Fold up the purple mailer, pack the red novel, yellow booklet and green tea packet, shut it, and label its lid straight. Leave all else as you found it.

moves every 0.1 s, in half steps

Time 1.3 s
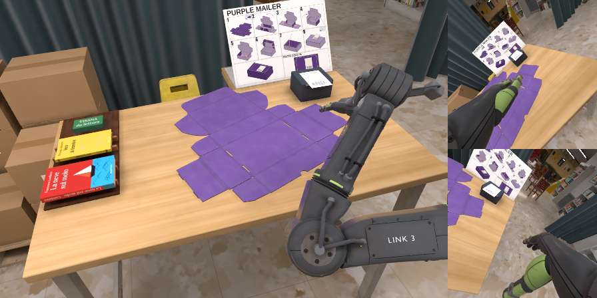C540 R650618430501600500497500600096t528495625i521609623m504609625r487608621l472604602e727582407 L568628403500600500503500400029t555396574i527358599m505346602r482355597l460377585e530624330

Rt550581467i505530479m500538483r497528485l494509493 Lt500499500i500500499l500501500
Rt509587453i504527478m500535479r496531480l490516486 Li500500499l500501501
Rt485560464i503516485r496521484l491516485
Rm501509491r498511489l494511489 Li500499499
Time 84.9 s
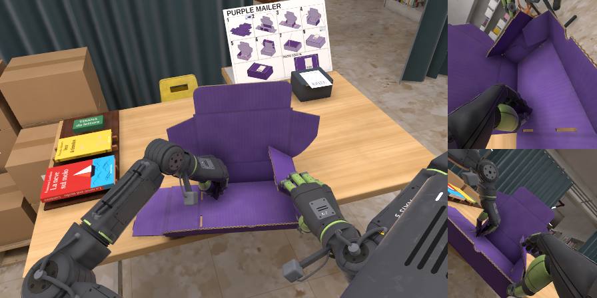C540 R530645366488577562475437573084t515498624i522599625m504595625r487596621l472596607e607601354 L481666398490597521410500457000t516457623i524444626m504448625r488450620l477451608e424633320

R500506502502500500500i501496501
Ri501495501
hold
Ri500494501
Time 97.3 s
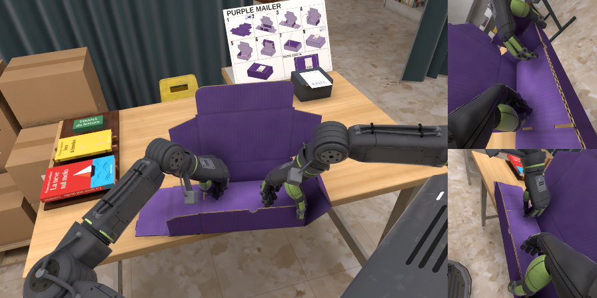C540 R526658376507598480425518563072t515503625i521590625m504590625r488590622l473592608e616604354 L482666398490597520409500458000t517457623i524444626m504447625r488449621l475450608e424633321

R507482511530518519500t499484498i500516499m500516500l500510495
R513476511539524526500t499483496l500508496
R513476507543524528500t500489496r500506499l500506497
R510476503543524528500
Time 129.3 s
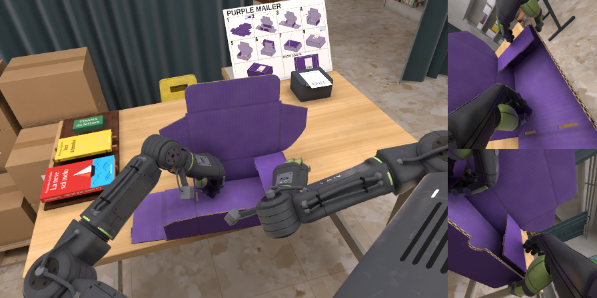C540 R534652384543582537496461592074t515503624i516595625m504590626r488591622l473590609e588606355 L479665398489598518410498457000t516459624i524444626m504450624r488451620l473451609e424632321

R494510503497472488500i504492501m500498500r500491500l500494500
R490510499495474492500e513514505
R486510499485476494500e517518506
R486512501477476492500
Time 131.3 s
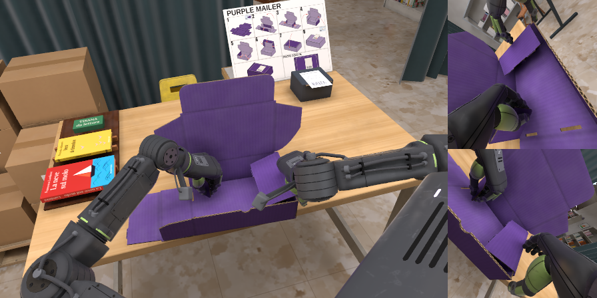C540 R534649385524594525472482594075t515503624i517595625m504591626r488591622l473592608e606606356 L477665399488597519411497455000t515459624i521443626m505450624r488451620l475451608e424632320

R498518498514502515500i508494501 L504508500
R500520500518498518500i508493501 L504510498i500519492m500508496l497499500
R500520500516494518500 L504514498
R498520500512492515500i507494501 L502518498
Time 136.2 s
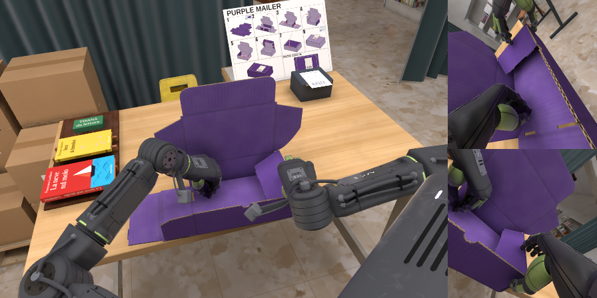C540 R532652386516590540488462592067t513508625i521588625m503593625r488586622l473587609e603610357 L476666399488597520410498456000t517459625i523444626m505450624r488451620l476450609e423633319

Lm500505497
Rt502501500i500498500m501497500
R500508502495492494500t501500500i500499500 Ll497500500
R494508501494480485500t501500500m501498500
R490510499496474478500t501499500
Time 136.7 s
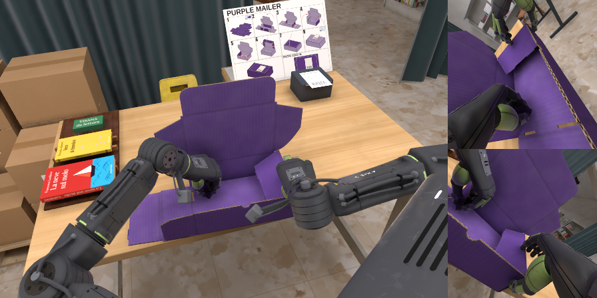C540 R531652386518590540481463591069t515506625i521587625m501592625r488585622l473586609e603609357 L476666399488597520411498455000t517459625i524444626m505450624r488451620l476451609e423633319

R488510499496472478500t500501500i500498500m503497501r500498500l500499500
R486512497490470479500t500501500i500499500
R486514499484470480500
R492514501480472482500
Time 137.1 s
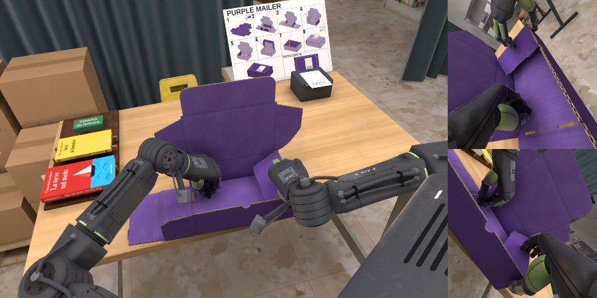C540 R529653386524588540459472587069t515505624i521586625m503592625r486582622l473585609e603607356 L476666399488597520411498455000t517459625i524444626m505450624r488451620l476451609e423633319

R494514501480472484500t500501500m501498500e514496499
R492518499478470486500e514496499
R490522497477468488500
R485524495473466489500
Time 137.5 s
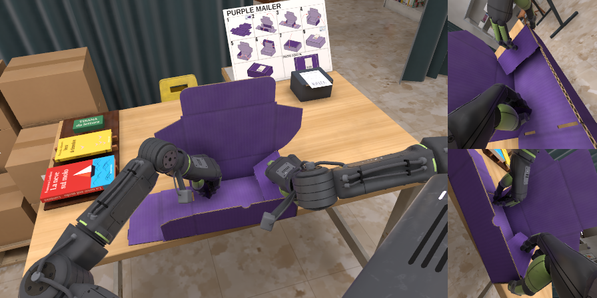C540 R529652386527589535443485581069t516504624i521586625m504590625r482578620l471584609e607605355 L476666399488597520411498455000t517459625i524444626m505450624r488451620l476451608e423633319

R483528492471464491500
R481530492475470495500
hold
R479534488
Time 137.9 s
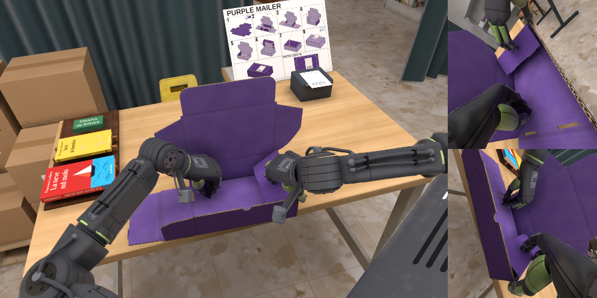C540 R530652387527591532433494574069t515504624i521586625m504590625r481574619l469583609e609605355 L477666399487597520411498455000t517459625i524444626m505450624r488451620l476452608e423633319

hold
hold
R482530486486480497500
R486526481488470497500
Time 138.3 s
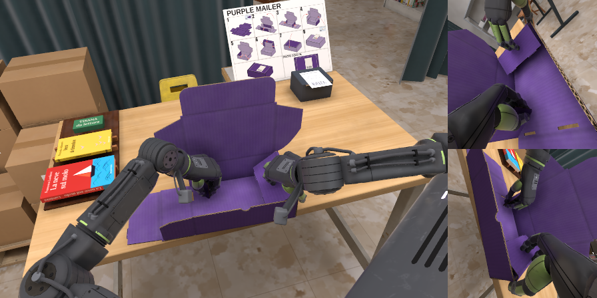C540 R530652386527591533430495571068t515505624i521586625m504590625r482574619l470583609e610605355 L476666399487597520411498455000t517459625i524444626m505450623r488451620l476451608e423633319

R494520485488464499500
R498516484490464499500r505511502l503507499
R515494494496470500500r501500500l501500500
R517490494498472502500t501500500i500504500r500507500l500505499
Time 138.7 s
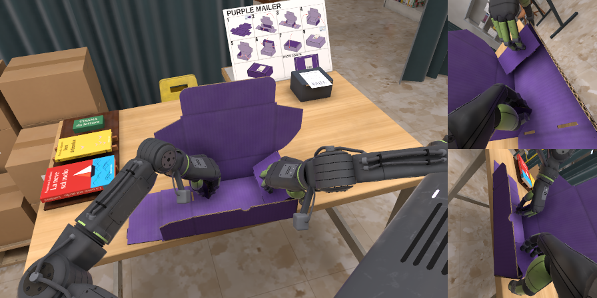C540 R529653383519592535415497553068t515505624i521586625m504590625r487584622l473587609e616608355 L476666399488597520411498455000t517459625i524444626m505450624r488451620l476451608e423633319

R514492497500480502500t500499500
R506496499500492500500
R502502500496498496500l500502500
R500508500493498493500
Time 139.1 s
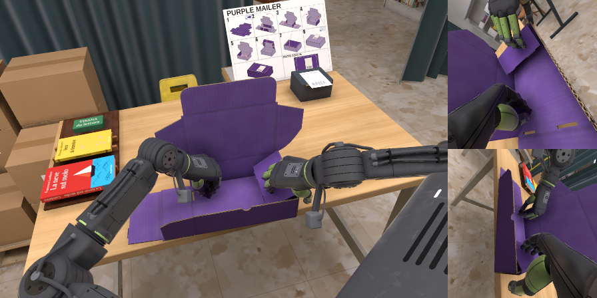C540 R530653383518592535412499547071t515504624i521590625m504590625r487590622l472593608e620608354 L476666399488597520411498455000t517459625i524444626m505450624r488451620l476451608e423633319

R502510502493496491500
R502510502491496491500
R502510502491498491500
R502512502491498491500e486494501
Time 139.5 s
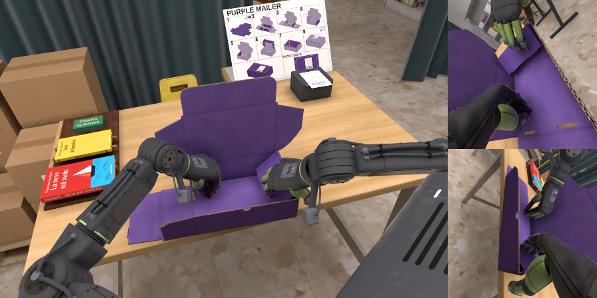C540 R530655383524592530411508545071t515504624i521590625m504590625r487590622l472592608e617608355 L476666399488597520411498455000t517459625i524444626m505450624r488451620l476451608e423633319

Re490490499
R504504502498498498500
hold
hold
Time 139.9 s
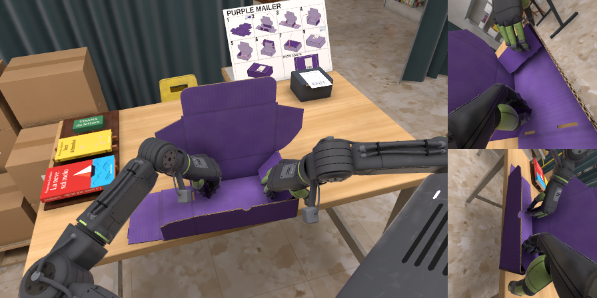C540 R531656383525592529411510544071t515504624i521590625m504590625r487590622l472592608e617607354 L476666399488597520411498455000t517459625i524444626m505450624r488451620l476451608e423633319

hold
hold
Rm500499500
R504500500
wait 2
R506504503490484503500m500498500
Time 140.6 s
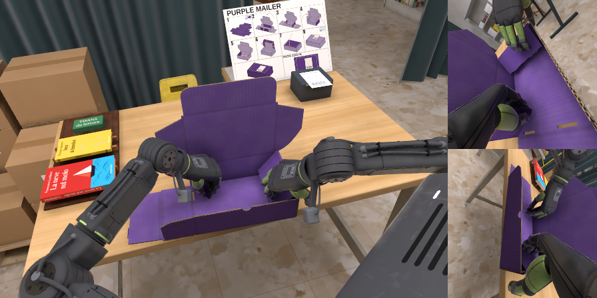C540 R531656382524593529410511542071t515504624i521590625m504591625r487590622l472592608e617607354 L476666399488597520411498455000t517459625i524444626m505450624r488451620l476451608e423633319

R511508507481468508500
R513510511477460510500
R511508511477460510500
R512508515474466517500
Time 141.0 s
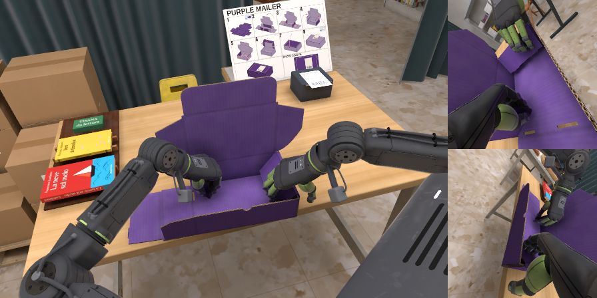C540 R533658384510598517401508514071t515504624i521590625m504590625r487590622l472592608e623614354 L477666399488597520411498455000t517459625i524444626m505450624r488451620l476451608e423633319

R510508517470472521500
R512510521470472521500
R510510521474470521500
R508512519482464516500
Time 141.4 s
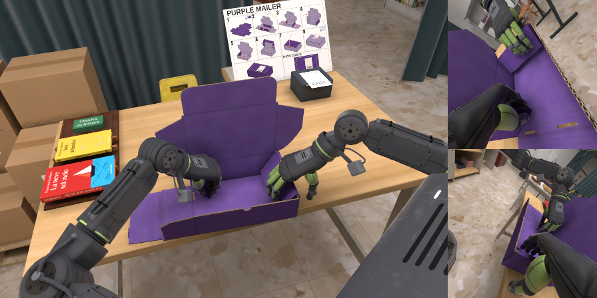C540 R534660387493600497401493492071t515504624i521590625m504590625r487590622l472592608e624626355 L477666399488597520411498455000t517459625i524444626m505450624r488451620l476451609e423633319

R508510517493462511500
R503506510499474506500
R502502504
hold
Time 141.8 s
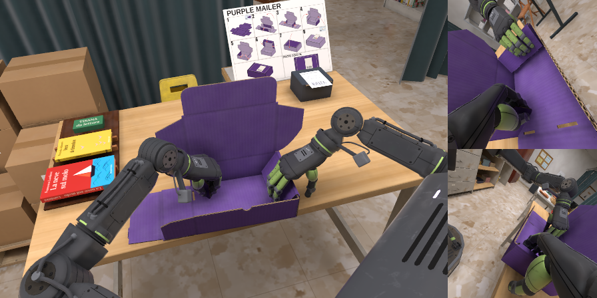C540 R534661389490599494403489477071t515504624i521590625m504589625r487590622l472592608e619630356 L477666399488597520411498455000t517459625i524444626m505450624r488451620l476451609e423633319

hold
R500502500t500505500i500499500r500496500l500495501
R496502500
R494502501t500505500r500496500l500494500
R494502499t500505500r500495500l500495500
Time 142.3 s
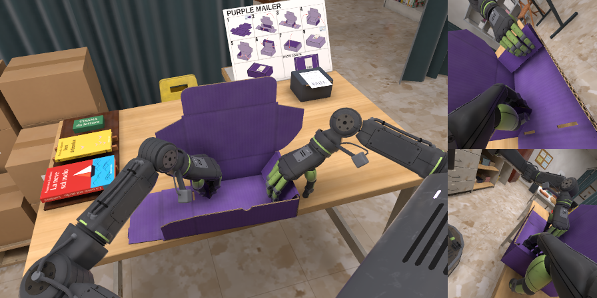C540 R533662389490599494403489477066t515508624i521590625m504589625r487587622l472586609e618630356 L477666399488597520411498455000t517459625i524444626m505450624r488451620l476451609e423633319

R494502499r500495500l500495500
R494502499t500504500r500500499l500494500
R494502499t500504500r500502500l500495500
R494502499500500498500t500504500l500495500
